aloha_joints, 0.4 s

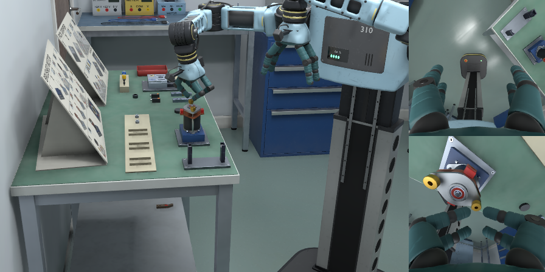R joints 71 83 -70 109 -83 103 -53, 365 -391 115, -25 5 -97, -18 -98 0, 16, tips 18 -16 109, 19 16 108, -19 17 109, -19 -17 109. L joints 107 6 -80 84 -74 103 -9, 408 -52 273, 0 0 -100, 0 -100 0, 112, tips 19 66 131, 19 -66 131, -19 -66 131, -19 66 131. Torso joints 747. Base. Camera 1591 556 657, -74 -55 -40, -60 80 2
[1.861, 0.104, -1.396, 1.462, -1.300, 1.799, -0.156, 1.00, 0.019, 0.066, 0.131, 0.019, -0.066, 0.131, -0.019, -0.066, 0.131, -0.019, 0.066, 0.131, 1.234, 1.443, -1.224, 1.896, -1.453, 1.803, -0.926, 0.14, 0.018, -0.016, 0.109, 0.019, 0.016, 0.108, -0.019, 0.017, 0.109, -0.019, -0.017, 0.109, 0.747, 0.000, 0.000, 0.000]

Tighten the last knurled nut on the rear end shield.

[1.861, 0.104, -1.395, 1.462, -1.300, 1.799, -0.156, 1.00, 0.019, 0.066, 0.131, 0.019, -0.066, 0.131, -0.019, -0.066, 0.131, -0.019, 0.066, 0.131, 1.234, 1.431, -1.228, 2.005, -1.699, 1.848, -1.924, 0.15, 0.018, -0.016, 0.108, 0.019, 0.016, 0.109, -0.019, 0.016, 0.109, -0.019, -0.016, 0.109, 0.747, 0.000, 0.000, 0.000]
